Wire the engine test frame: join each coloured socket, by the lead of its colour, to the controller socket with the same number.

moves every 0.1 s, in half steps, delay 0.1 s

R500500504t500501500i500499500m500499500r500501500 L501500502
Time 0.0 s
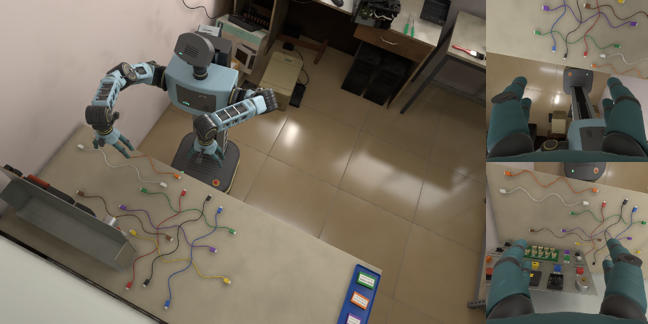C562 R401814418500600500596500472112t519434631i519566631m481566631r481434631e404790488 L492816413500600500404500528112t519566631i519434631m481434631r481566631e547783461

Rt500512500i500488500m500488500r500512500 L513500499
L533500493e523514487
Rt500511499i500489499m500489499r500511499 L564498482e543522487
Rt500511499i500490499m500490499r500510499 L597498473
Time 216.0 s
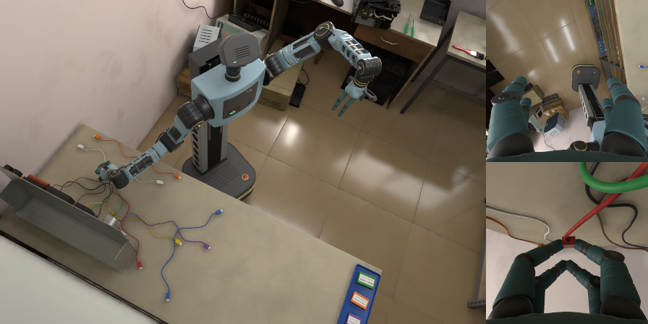C562 R361913442442563552433500426010t519489629i519516630m481503630r481495630e447880467 L638795472500600500423500436112t519566631i519434631m481434631r481566631e615769539

Re492550502 L499554503e500554500
Re490550503 L499552503e499554498
Re489550501 L501548502e498552497
Rt500533476i500450451e488546500 L501544502e498550497
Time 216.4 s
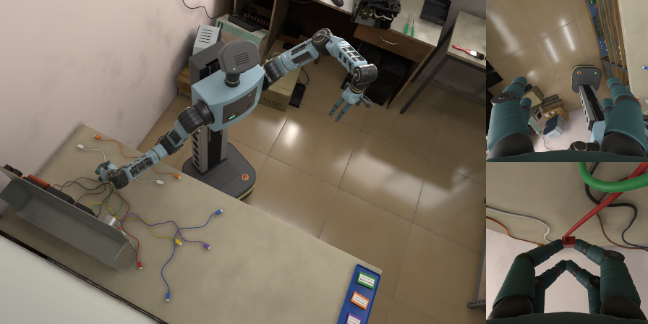C562 R361913442442563552433500426010t519489629i519516630m481503630r481495630e446888468 L638805472500600500423500436112t519566631i519434631m481434631r481566631e615778539

Re488540500 L499540503e499544498
Re490534499 L499536503e500538500
Re493528499 L499530503e500530500
Re493522499 L499524503e500526500
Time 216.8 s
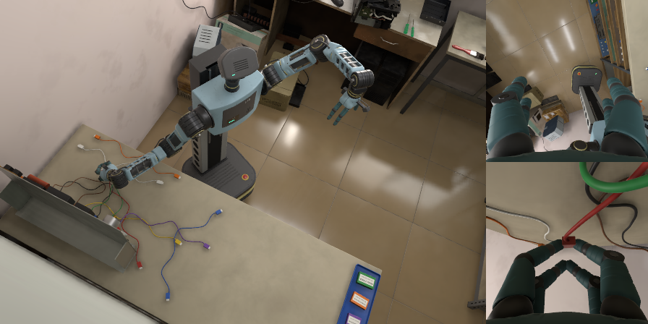C562 R361913442442563552433500426011t519489629i519516630m481503630r481495630e444895468 L638812472500600500423500436112t519566631i519434631m481434631r481566631e615786539

R499502503 L499520503e500520500
L499514503e500514500
hold
hold
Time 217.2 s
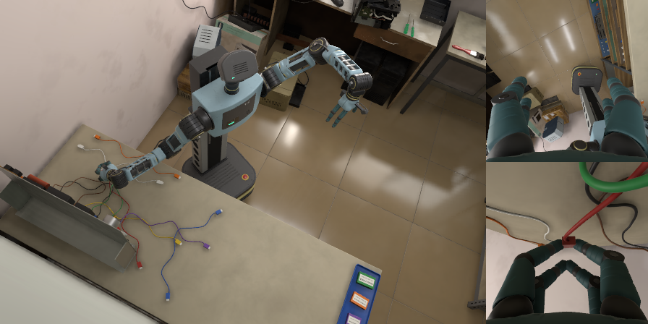C562 R361913442442563552433500426011t519489629i519516630m481503630r481495630e443899468 L638815472500600500423500436112t519566631i519434631m481434631r481566631e614790539

hold
R497492495500488500500
R495482487501476502500
R490466478499458503500
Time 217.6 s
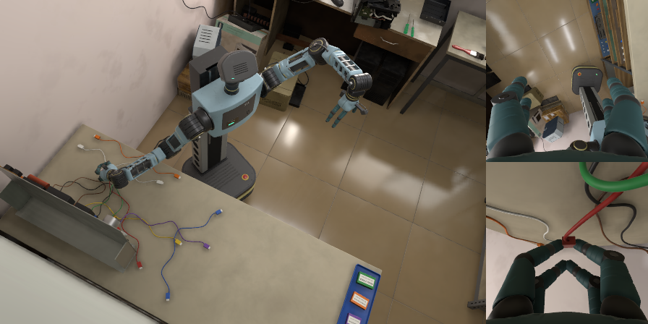C562 R361913441441563551435500424011t519489629i519516630m481503630r481495630e443899468 L638816472500600500423500436112t519566631i519434631m481434631r481566631e614790539

R487454473500444504500
R484446468500434504500
R483444466500428504500
R482442464500428504500
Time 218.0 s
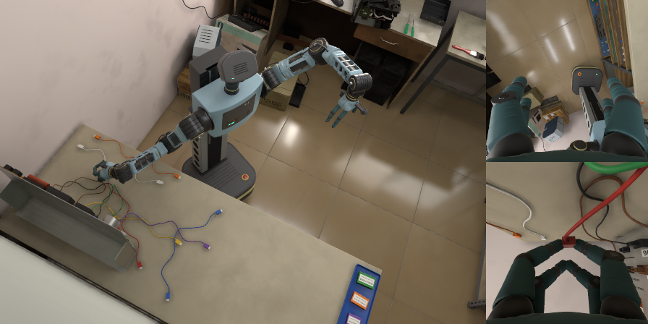C562 R359905436427561529463500407011t519489629i519516630m481503630r481495630e443898475 L638816472500600500423500436112t519566631i519434631m481434631r481566631e614790539

R482442464501426506500
R480446461499426507500
R479452459498426505500
R478458457498426505500t500533478i500450450
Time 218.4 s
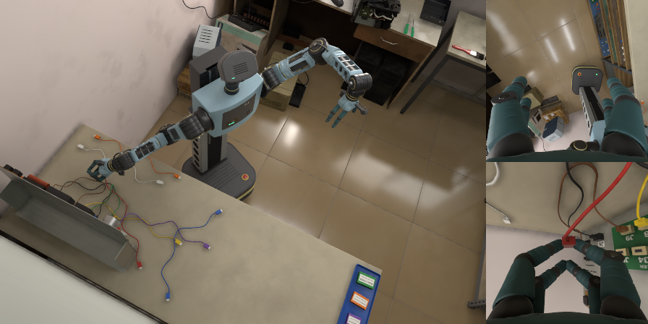C562 R356896428419559496505500400011t519489629i519516630m481503630r481495630e443895485 L638816472500600500423500436112t519566631i519434631m481434631r481566631e614790539

R476464454498426505500
R472474451498426504500
R470482448498426504500
R468490444497426502500e455448523
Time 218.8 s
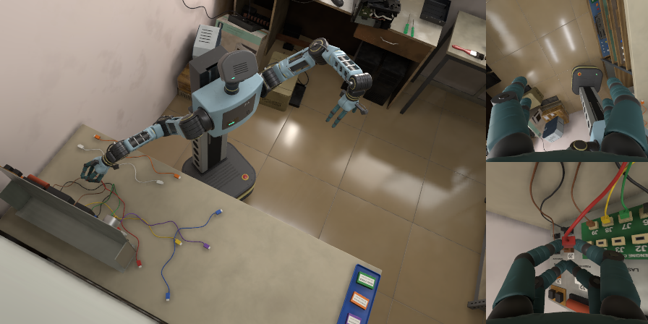C562 R352890419427557462546500411011t519489629i519516630m481503630r481495630e439888493 L638816472500600500423500436112t519566631i519434631m481434631r481566631e614790539

R467496443497426502500e455464498
R464502440497426502500e448470477
R462508437495428503500e446482450
R463522434495438503500e449494430
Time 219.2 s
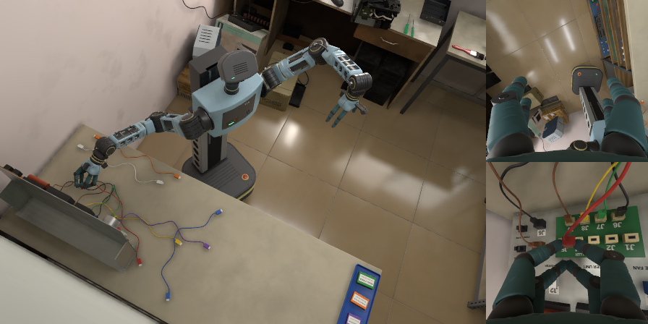C562 R347890408449556434579500438010t519489629i519516630m481503630r481495630e431881494 L638816472500600500423500436112t519566631i519434631m481434631r481566631e614790539

R464538433495452503500e455500420
R470548443497470502500
R477548455
R488534475
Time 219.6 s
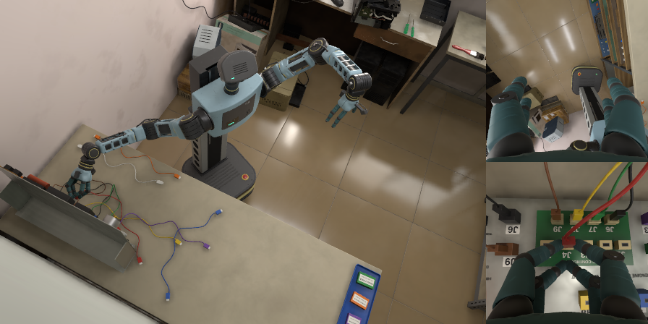C562 R342896397468553422592500462010t519489629i519516630m481503630r481495630e423880483 L638816472500600500423500436112t519566631i519434631m481434631r481566631e614790539

hold
hold
hold
hold
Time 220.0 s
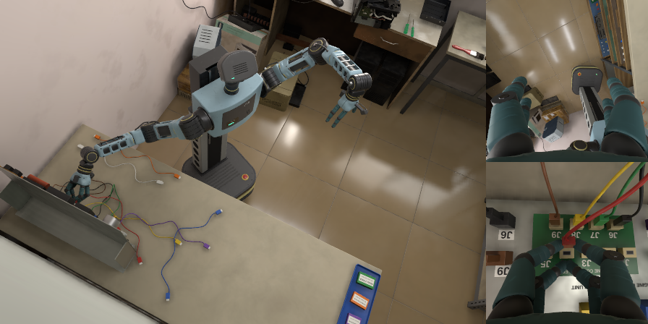C562 R341899395468553421593500462010t519489629i519516630m481503630r481495630e422880479 L638816472500600500423500436112t519566631i519434631m481434631r481566631e614790539

hold
R497490495501500497500
R493480488500500496500i500451449
R490476483498500497500
R490482483
